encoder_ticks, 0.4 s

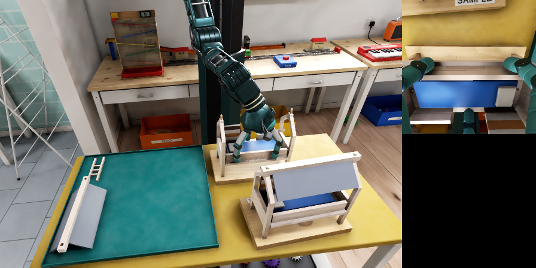R joints -61 39 55 31 -68 124, 304 509 102, 2 0 -100, 36 -93 0, 114, tips 0 -65 152, 57 33 153, -57 33 153. Torso joints 811. Base. Camera 820 816 619, -55 -57 -61, -70 71 -4
1353,2490,2671,2403,1274,3462,114,0,-65,152,57,33,153,-57,33,153,811,0,0,2048

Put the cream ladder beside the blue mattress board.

1353,2496,2792,2383,1166,3528,114,0,-65,152,57,33,153,-57,33,153,811,0,0,2048
